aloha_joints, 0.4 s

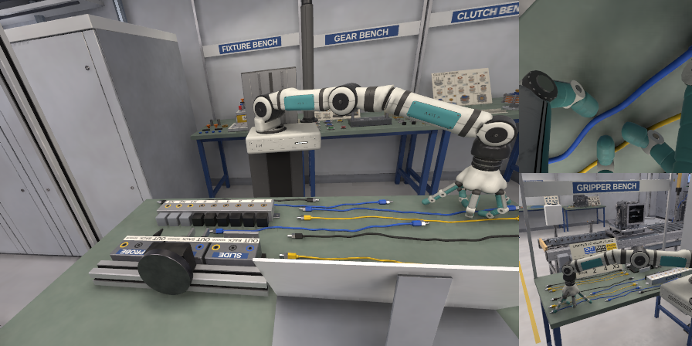R joints -55 78 28 1 73 59, 491 619 6, -2 1 -100, 100 -7 -2, 33, tips 0 -25 132, 112 -37 130, 14 20 132, -14 20 133, -111 -36 131. Torso joints 659. Base. Camera 1152 87 473, -90 -14 -41, -10 99 -11
[-0.955, 1.367, 0.497, 0.019, 1.279, 1.023, 0.21, 0.000, -0.025, 0.132, 0.112, -0.037, 0.130, 0.014, 0.020, 0.132, -0.014, 0.020, 0.133, -0.111, -0.036, 0.131, 0.659, 0.000, 0.000, 0.000]

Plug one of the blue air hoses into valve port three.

[-0.959, 1.313, 0.581, 0.000, 1.245, 1.033, 0.21, 0.000, -0.024, 0.133, 0.113, -0.037, 0.129, 0.015, 0.019, 0.133, -0.015, 0.021, 0.133, -0.112, -0.037, 0.129, 0.659, 0.000, 0.000, 0.000]
